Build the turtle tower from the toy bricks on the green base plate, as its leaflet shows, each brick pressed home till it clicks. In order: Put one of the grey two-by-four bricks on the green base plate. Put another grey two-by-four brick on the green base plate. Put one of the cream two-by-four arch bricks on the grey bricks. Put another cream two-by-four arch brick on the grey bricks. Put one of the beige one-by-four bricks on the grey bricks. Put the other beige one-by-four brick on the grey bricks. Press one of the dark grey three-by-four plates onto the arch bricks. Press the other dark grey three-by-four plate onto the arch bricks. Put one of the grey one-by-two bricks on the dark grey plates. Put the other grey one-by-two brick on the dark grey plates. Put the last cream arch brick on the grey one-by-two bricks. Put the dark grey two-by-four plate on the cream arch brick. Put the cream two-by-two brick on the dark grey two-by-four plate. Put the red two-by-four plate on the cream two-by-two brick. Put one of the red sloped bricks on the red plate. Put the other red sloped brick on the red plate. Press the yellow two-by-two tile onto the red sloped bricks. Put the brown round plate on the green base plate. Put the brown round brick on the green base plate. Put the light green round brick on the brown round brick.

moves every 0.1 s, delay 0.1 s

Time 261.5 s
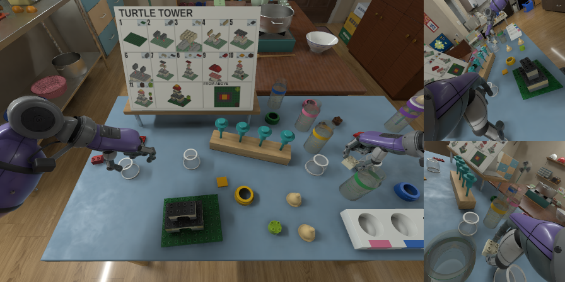C552 R610625326488599493452500588015t515526624i516567625m507545563r490542556e620558239 L451608311500600499406500467039t515491616i515416617m506457574r490460566e397582244 E500552

R497453500500491500500
R491445498500488500500
R478448494500487500500
R464456489500487501500e507478495
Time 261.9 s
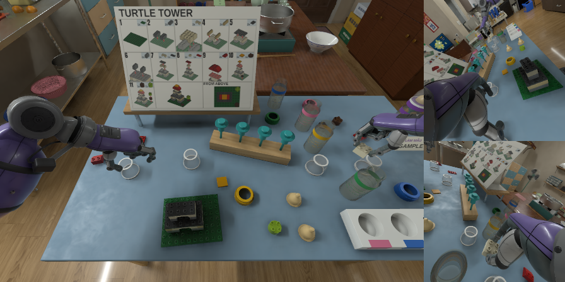C552 R606604325490599492439500579015t515526624i516567625m507545563r490542556e623550238 L451608311500600499406500467039t515491616i515416617m506457574r490460566e397582244 E500552

R452473485500487501500
R445487483500487501500
R440496481499487501500
R441499482499487501500
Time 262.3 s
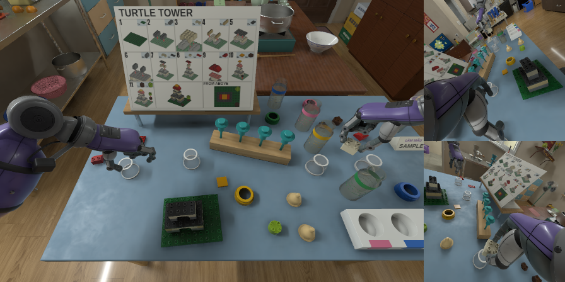C552 R581596317491599489424500565015t515526624i516567625m507545563r490542556e624546237 L451608311500600499406500467039t515491616i515416617m506457574r490460566e397582244 E500552

R438500481500487501500
R440500482500487501500
R440500481500487501500
R440500482500487501500t503517496m500500499r500501499
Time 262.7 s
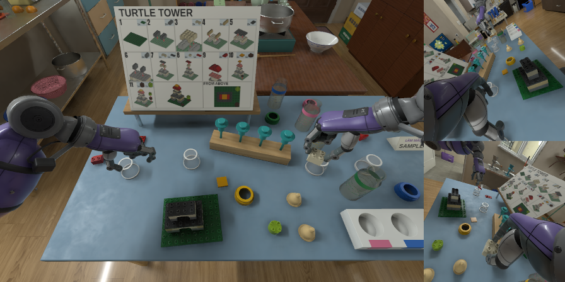C552 R556596309493599488413500549015t515526624i516567625m507545563r490542556e621553242 L451608311500600499406500467039t515491616i515416617m506457574r490460566e397582244 E500552

R440500481500487501500e483523524
R439500481500487500500
R439500481500487500500
R440500482500487501500
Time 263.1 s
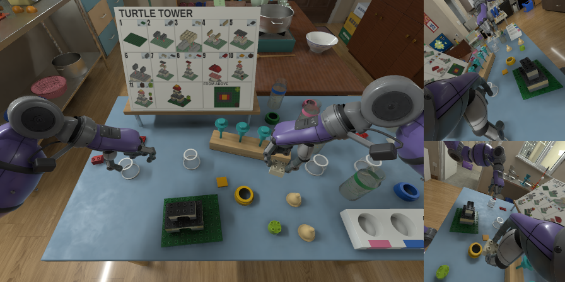C552 R533596302495599487406500534015t517526624i516567625m507545562r490543555e612565254 L451608311500600499406500467039t515491616i515416617m506457574r490460566e397582244 E500552

R440499482500487501500
R441500482500488501500
R440500481500487501500
R440500481500487500500
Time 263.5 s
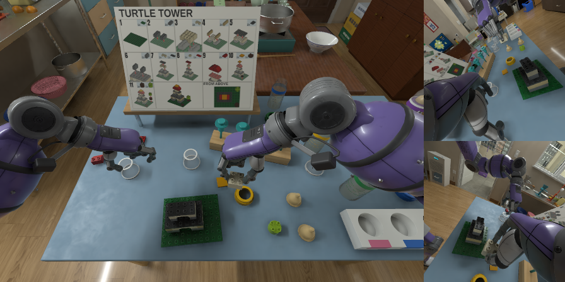C552 R508596295497599486401499516015t517526624i516567625m507545562r490543555e595574268 L451608311500600499406500467039t515491616i515416617m506457574r490460566e397582244 E500552

R440501481500487500500
R442504482500488501500
R456511486500490501500
R473517491501493501500
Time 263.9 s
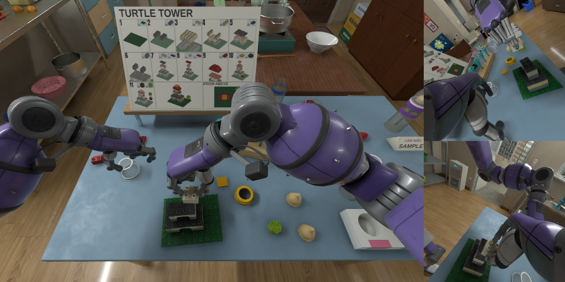C552 R485598288500599486400499498015t517526624i516567625m507545562r490543555e575579278 L451608311500600499406500467039t515491616i515416617m506457574r490460566e397582244 E500552

R487518496501496501500
R496514499
R500508500
R501503500500500500500
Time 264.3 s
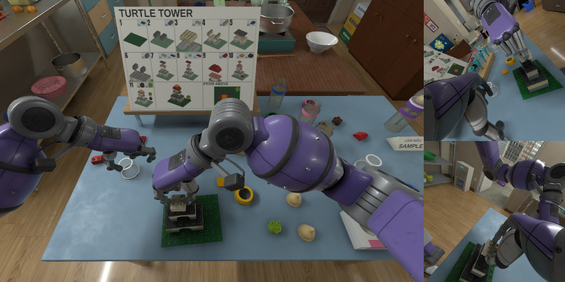C552 R482604286499599486400499495015t517526624i516567625m507545562r490543555e572582277 L451608311500600499406500467039t515491616i515416617m506457574r490460566e397582244 E500552

hold
hold
R501506501500497500500
R501511501501495501500
R501512500501496501500
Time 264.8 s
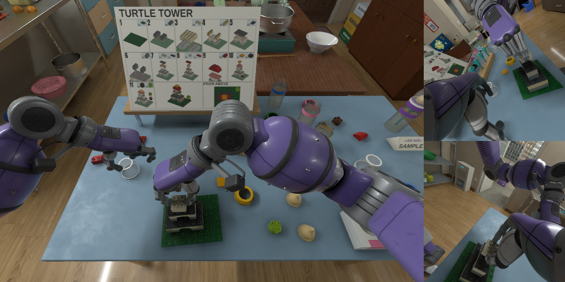C552 R482606287500599487400499492015t517526624i516567625m507545562r490543555e573582276 L451608312500600499406500467039t515491616i515416617m506457574r490460566e397582244 E500552

R500509500500498500500
R500507500
R500506500
R500504500
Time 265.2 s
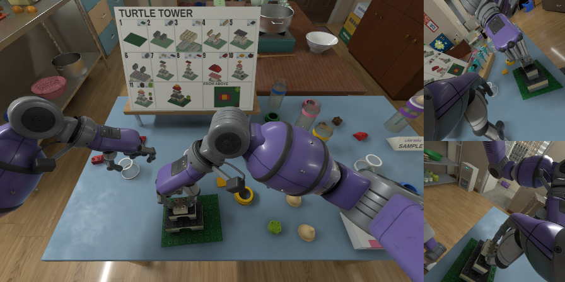C552 R482610287500599487401498489015t517526624i516567625m507545562r490543555e573583275 L451608311500600499406500467039t515491616i515416617m506457574r490460566e397582244 E500552

hold
hold
R500504500
R501507500t500517495
R501509499
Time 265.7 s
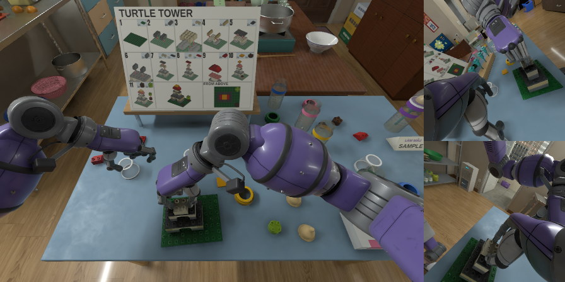C552 R482610287500599487401498489015t517526624i516567625m507545562r490543555e573583275 L451608312500600499406500467039t515491616i515416617m506457574r490460566e397582244 E500552

R502511499
L500500501
hold
R500504500
